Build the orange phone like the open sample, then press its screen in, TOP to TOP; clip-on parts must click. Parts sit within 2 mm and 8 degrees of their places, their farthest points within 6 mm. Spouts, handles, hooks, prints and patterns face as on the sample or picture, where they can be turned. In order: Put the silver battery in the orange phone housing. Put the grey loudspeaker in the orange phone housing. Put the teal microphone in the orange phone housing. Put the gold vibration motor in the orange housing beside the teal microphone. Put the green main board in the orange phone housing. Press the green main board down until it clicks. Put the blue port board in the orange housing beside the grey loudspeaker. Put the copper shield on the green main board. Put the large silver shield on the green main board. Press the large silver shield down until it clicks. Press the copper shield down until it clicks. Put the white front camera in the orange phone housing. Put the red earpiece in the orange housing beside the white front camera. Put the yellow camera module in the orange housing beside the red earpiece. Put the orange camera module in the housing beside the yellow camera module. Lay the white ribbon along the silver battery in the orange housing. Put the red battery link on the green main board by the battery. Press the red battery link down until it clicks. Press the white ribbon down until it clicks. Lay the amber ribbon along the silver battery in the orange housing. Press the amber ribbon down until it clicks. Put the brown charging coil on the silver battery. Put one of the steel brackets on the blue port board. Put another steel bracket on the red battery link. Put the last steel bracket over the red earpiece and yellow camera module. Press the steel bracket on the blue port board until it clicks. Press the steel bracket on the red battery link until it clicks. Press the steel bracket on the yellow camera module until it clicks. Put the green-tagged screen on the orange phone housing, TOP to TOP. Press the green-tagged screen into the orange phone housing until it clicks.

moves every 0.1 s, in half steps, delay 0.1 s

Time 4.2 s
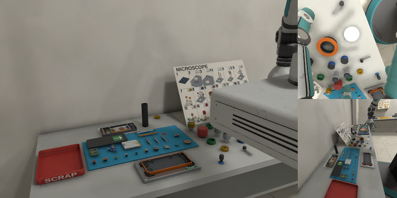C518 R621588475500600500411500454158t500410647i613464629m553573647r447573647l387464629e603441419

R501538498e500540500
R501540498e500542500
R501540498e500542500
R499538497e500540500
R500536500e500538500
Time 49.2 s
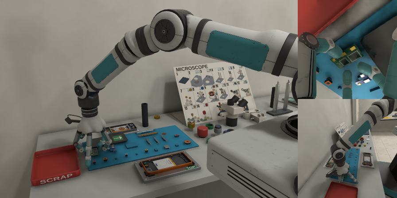C518 R442624466500600500594500533037t500473632i613463629m516521633r484522633l389464631e516512416

hold
R503502499i502499498
R503508499
R503510499
R503506499i501500499
hold
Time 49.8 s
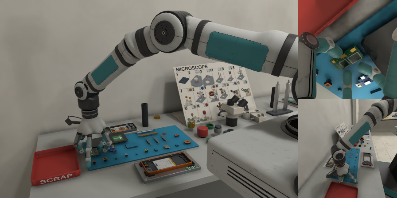C518 R442626466500600500594500533038t500473632i613463629m516522633r484522633l389464631e515513416

hold
hold
Rt500503500m498497500r502497500l498499498
Rt500505500m497496500r503496500
Rm497496500r503496500
Rt500504500m497496500r503496500l499500499
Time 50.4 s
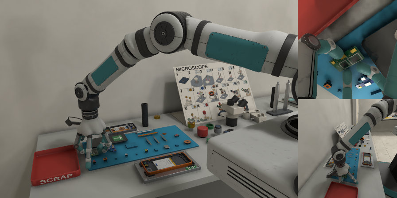C518 R442626466500600500594500533032t500476632i613463629m514520633r486520633l388463630e515513416

Rt500500499i499500501m500498499r501499499
Rt500501498i496501503m499498498r501498498l502501502
Ri495501505l503501503
Rt500504499i495502505m499497499r501498499l503501503
Ri494502505l503501502
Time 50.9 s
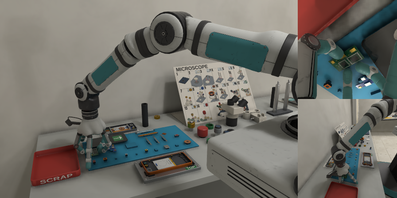C518 R442626466500600500594500533030t500476632i609464633m513519633r487519632l391464633e515513416

Rt500503499i497501503l502501502
hold
R503492499t500503498m499497498r500497499l503501502
R504482500l501500501
R521472495
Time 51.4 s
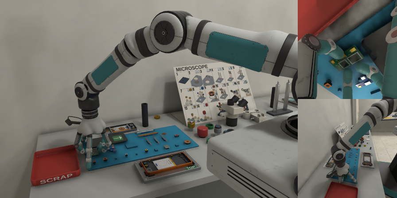C518 R442625466500600500594500533030t500476633i605466637m513519633r487519633l394466635e516513416

R550470487l502500501
R576474480l501500500
R593486475
R598494473m500497499l502501501
R599496471
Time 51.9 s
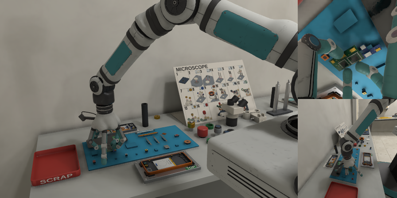C518 R461620461500600500594500533030t500476633i605466636m513519633r487519633l395466636e525492414

R601498472
R600498474501498498500
R600498474
R601498472
R601498472
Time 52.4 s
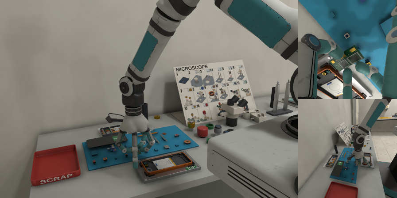C518 R486620454500600501594500534030t500476633i605466636m513519633r487519633l397467637e534480412

R600498474
R598498473
R596500472
R586502477
R571502482
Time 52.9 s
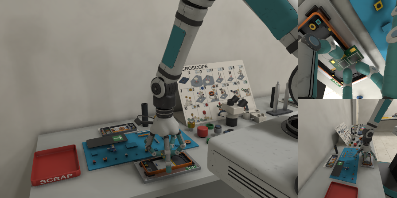C518 R512620447500600501594500534030t500476633i605466636m513519633r487519633l397467637e546470410

R550504487
R531506491
R517508496
R507506498
R502504501
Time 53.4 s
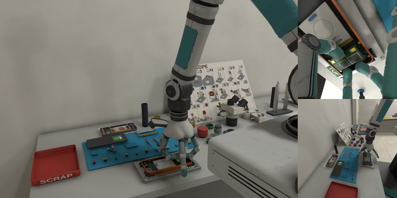C518 R521622445500600500594500534030t500476633i605466636m513519633r487519633l397467637e550468410

hold
hold
hold
R503502499
R503508499
R503508499
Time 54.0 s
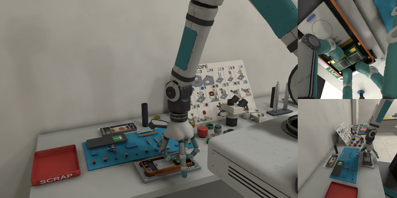C518 R521623445500600500594499534030t500476633i605466636m513519633r487519633l397467637e550469411

R503506499499500502500
hold
hold
hold
Rt500502499m500498500r500499500
Rt500499500i501500500m500499500r500499500
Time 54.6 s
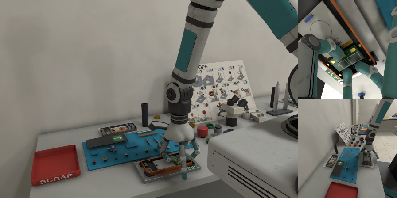C518 R521625445500600500594500534030t500476633i605466636m513519633r487519633l397467637e549469412

R502498501m500501500r500501500
Rm501501500r499501500
Rt500498500i502499498m502503500r498503500l498499498
Rt500496500i504499497m504504500r497504500l495498496
Ri505498496m504505500r497504500l493498495
